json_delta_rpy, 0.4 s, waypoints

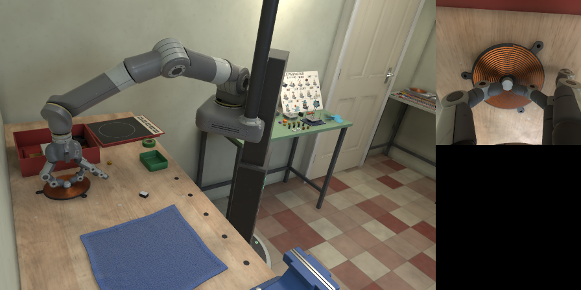R 502 512 903, -1 0 -100, -65 -76 0, 16, tips 0 -22 158, 30 107 171, 0 17 160, -30 126 156. Base. Camera -201 1317 1615, 19 -87 -46, -96 -27 12

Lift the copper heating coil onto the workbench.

{"arm": {"position": {"x": -2.1, "y": 1.4, "z": -6.4}, "rotation": {"roll": -1.4, "pitch": 1.9, "yaw": 2.4}, "grip": 0.01, "thumb": {"thumb_x": 0.0, "thumb_y": 10.7, "thumb_z": -6.1}, "index": {"index_x": 0.0, "index_y": 4.3, "index_z": -3.2}, "middle": {"middle_x": 0.0, "middle_y": -16.4, "middle_z": -9.7}, "ring": {"ring_x": 0.0, "ring_y": 0.2, "ring_z": 0.4}}}
